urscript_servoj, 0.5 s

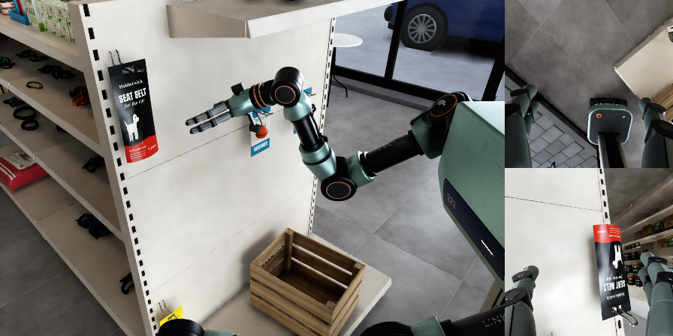R joints 42 13 114 -5 -95 -74, 659 -360 1083, 84 -30 -44, 36 93 4, 126, tips 0 -75 146, 12 74 147, -12 74 147. L joints 52 0 52 0 -103 90, 657 237 754, 0 0 -100, 0 -100 0, 126, tips 0 75 145, 12 -74 147, -12 -74 147. Torso joints 724. Camera 562 550 1494, -2 -85 -53, -100 2 0
servoj([0.7360, 0.2334, 1.9943, -0.0890, -1.6529, -1.2907]) # right
rq_move(0) # right
set_thumb([0.000, -0.075, 0.146]) # right
set_index([0.012, 0.074, 0.147]) # right
set_middle([-0.012, 0.074, 0.147]) # right
servoj([0.8993, -0.0004, 0.9010, -0.0021, -1.7984, 1.5704]) # left
rq_move(0) # left
set_thumb([0.000, 0.075, 0.145]) # left
set_index([0.012, -0.074, 0.147]) # left
set_middle([-0.012, -0.074, 0.147]) # left
set_torso([0.724])

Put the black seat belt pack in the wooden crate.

servoj([0.7893, -0.1662, 1.5622, -0.8339, -1.0922, -1.0858]) # right
